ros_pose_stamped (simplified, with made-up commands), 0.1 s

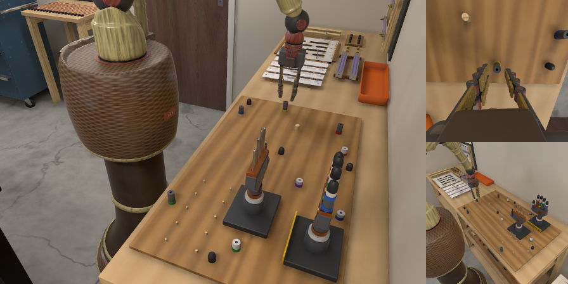R 511 370 92, 0 0 -100, -99 -13 0, 34. Base. Camera 783 -794 693, -37 72 -58, 89 46 0
pose: {position: {x: 0.5111, y: 0.3695, z: 0.0919}, orientation: {x: -0.752, y: 0.659, z: 0.000, w: 0.002}}
gripper: {position: 0.0345}
base: {forward: 0.0000, left: 0.0000, turn_left: 0.000}

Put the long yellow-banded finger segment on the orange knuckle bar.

pose: {position: {x: 0.5109, y: 0.3688, z: 0.0709}, orientation: {x: -0.752, y: 0.659, z: 0.000, w: 0.001}}
base: {forward: -0.0001, left: 0.0000, turn_left: 0.000}
